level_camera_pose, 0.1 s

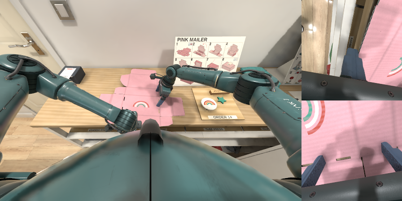R 46 535 435, -32 95 0, -1 0 100, 110. L -85 533 233, 0 95 30, 2 -30 95, 0. Base. Head 0 53. Camera 1372, 0 80 61, 100 0 0
R512634359468595500499500600110 L479633308500595530502470595000 B500500500 E500500

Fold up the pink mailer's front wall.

R512636358469595500498500600110 L479627313500595530501470595001 E499500
